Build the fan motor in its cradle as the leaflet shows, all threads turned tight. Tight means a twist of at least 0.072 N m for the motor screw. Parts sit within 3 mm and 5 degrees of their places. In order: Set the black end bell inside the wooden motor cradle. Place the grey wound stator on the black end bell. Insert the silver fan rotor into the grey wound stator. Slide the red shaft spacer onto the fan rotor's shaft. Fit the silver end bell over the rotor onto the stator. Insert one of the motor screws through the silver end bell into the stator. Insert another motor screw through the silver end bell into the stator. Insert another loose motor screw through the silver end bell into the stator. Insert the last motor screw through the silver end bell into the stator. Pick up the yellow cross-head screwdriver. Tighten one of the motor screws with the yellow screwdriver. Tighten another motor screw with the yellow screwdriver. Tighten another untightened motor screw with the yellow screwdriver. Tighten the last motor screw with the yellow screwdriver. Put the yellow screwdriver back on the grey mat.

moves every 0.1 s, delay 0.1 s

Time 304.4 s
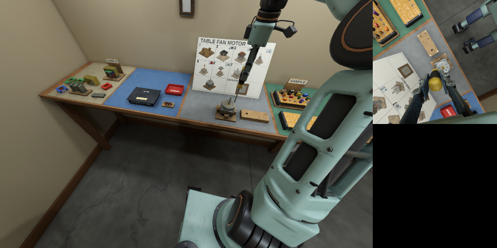C551 R565572379502600501435502424031e559510291

R500502501501556500500
R501502501500557501500
R501502501500556500500e497499502
R500502500501556500500
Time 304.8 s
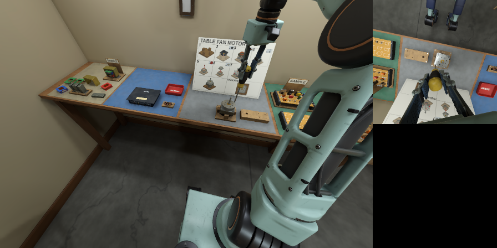C551 R565572379501600500400501496031e557510292

R501502500501556500500
R501502501500556500500
R500502501500556500500
R500502500500556500500
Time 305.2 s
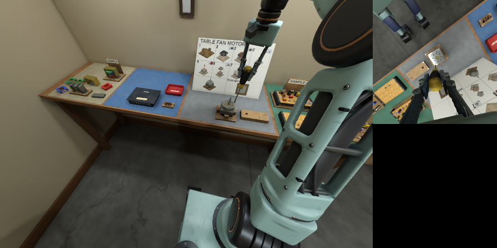C551 R564572379500600500429500570031e554510292

R500502500500556500500
R501502501500557500500
R500502500500557500500
R500502500500555500500
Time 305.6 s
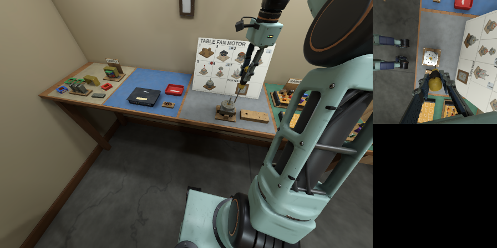C551 R564572379499600500504500600031e551509292

R500502500500556500500
R500502501500556500500
R500502500500552500500
R501502500500534500500
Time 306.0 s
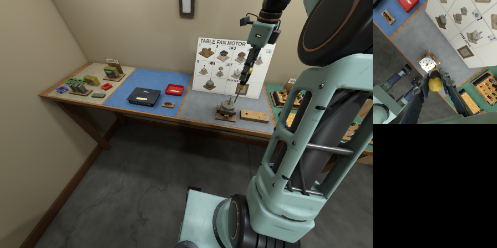C551 R564572379499600502575500566031e548509292

R501502500500513500500
hold
hold
R500498500500494499500
